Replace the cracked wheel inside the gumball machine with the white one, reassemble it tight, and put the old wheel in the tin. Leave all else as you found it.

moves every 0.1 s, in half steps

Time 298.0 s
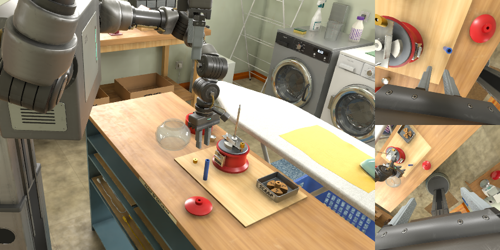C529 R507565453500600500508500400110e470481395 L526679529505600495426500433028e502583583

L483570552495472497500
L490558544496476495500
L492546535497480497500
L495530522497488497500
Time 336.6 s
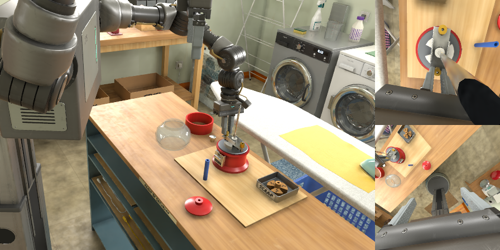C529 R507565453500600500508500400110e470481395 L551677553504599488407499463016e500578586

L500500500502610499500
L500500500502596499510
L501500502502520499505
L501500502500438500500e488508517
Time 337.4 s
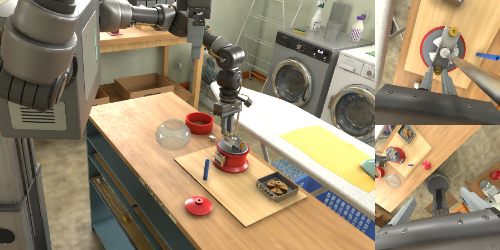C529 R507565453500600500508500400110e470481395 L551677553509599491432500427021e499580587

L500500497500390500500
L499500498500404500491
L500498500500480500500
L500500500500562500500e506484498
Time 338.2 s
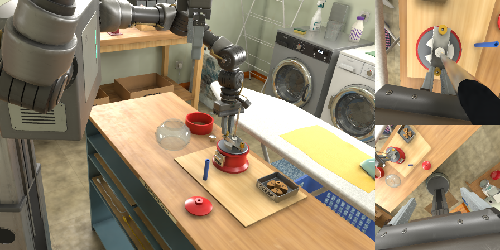C529 R507565453500600500508500400110e470481395 L551677553504599488407499463017e500579586

L500500500502610499500e524474470
L500500500500596500510
L501500502500520500505
L501500502502436499500
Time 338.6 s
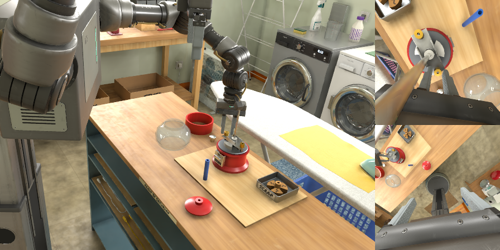C529 R507565452500600500508500400110e470481395 L551677553500599488400499499022e503575582

L498500501502396499500
L498498501500390500500e479516525
L500498500500390500500
L502500499500388500500
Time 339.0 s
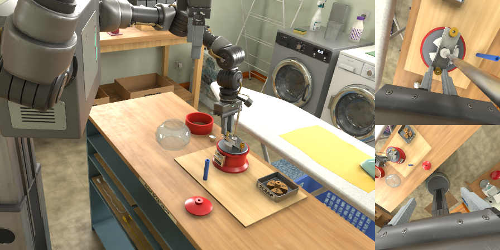C529 R507565453500600500508500400110e470481395 L551677553509599492432500426022e499579587

L500502497500390500500
L499500498500406500491e499516498
L500500500500480500500
L500498500500564500500
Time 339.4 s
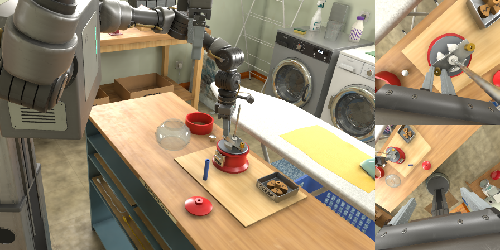C529 R507565453500600500508500400110e470481395 L551677553511599496463500407017e498583588

L500500500500602500500e504478499
L500500500500610500500
L500500500500610500500
L500500500500610500500
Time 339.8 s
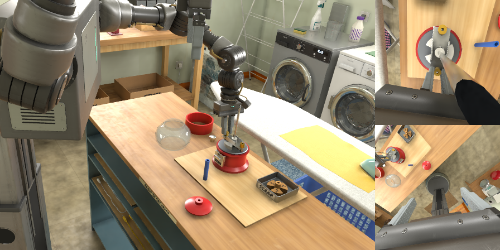C529 R507565452500600500508500400110e470481395 L551677553504599488407500463017e500579586

L500500500500610500500e522472470
L501498502502604499500
L501498502502564499500
L501498502502522499500
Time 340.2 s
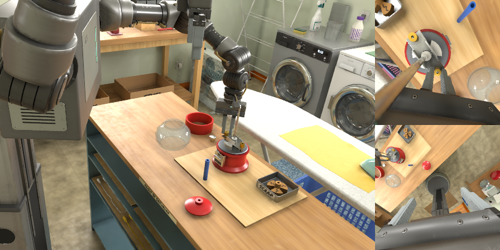C529 R507565452500600500508500400110e470481395 L551677553497599488402500522017e504574581

hold
hold
L501498502500454500510
L501498502500408500504
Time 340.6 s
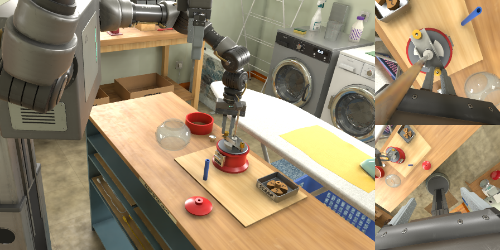C529 R507565452500600500508500400110e470481395 L551677553499599488400499500017e504575582

L501498502500390500500
L500500500500390500500e479516525
L499502498500390500500
L500500500500390500500
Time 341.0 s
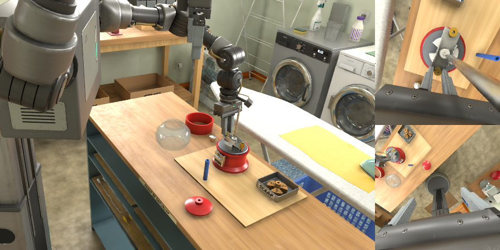C529 R507565453500600500508500400110e470481395 L551677553509599492432500427021e499579587

L500500500500390500500
L499500498500404500491
L500500500500480500500e502500499
L500500500500562500500
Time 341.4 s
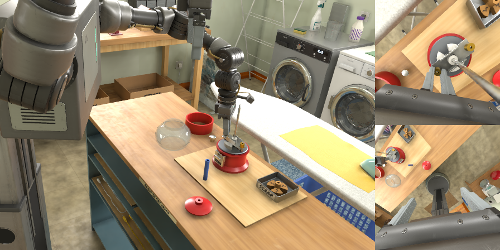C529 R507565453500600500508500400110e470481395 L551677553511599495463500407016e498583588

L500500500500602500500
L500500500500612500500
L500500500500612500500e517476483
L500500500500610500500
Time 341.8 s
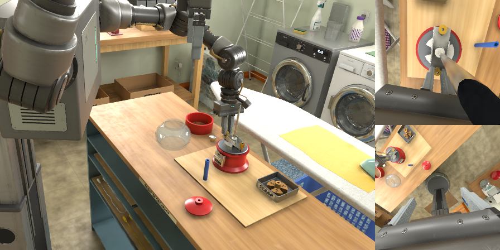C529 R507565453500600500508500400110e470481395 L551677553504599488407499463016e500579586

L500500500502612499500
L500500500502604499500
L501500502502566499500
hold
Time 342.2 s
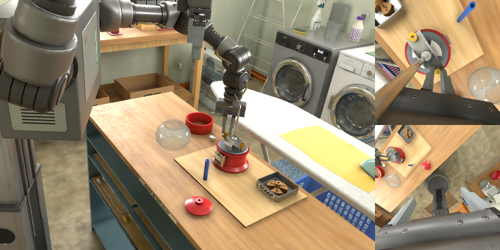C529 R507565452500600500508500400110e470481395 L551677553497599488402500522016e504575581

hold
L501500502500500500500
hold
hold
L501500502500498500510
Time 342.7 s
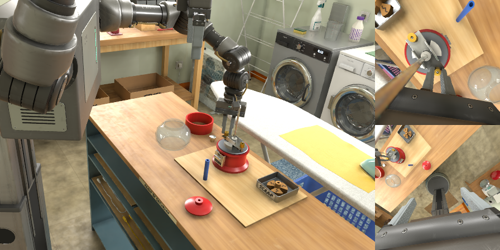C529 R507565453500600500508500400110e470481395 L551677553497599488403500522016e504575581

L501500502500498500505
hold
hold
hold
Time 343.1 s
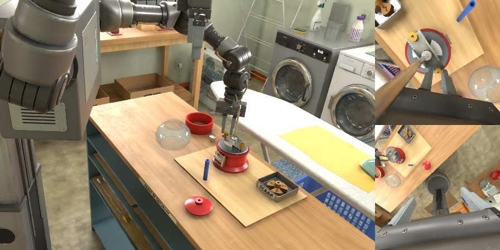C529 R507565453500600500508500400110e470481395 L551677553497599488402500522021e504575581

hold
L499498498500492500500
L499500498500456500500e490500513
L500500500502416499500
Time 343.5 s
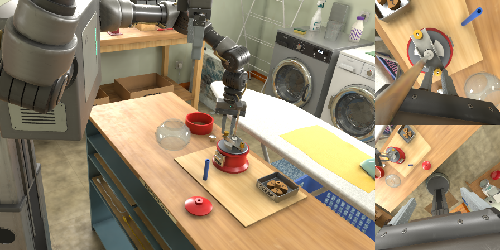C529 R507565452500600500508500400110e470481395 L551677553500599488400500500021e504575582

L500500500502394499500
L500500500500390500500
L500500500498390501500
L500500500500390500500e489520512
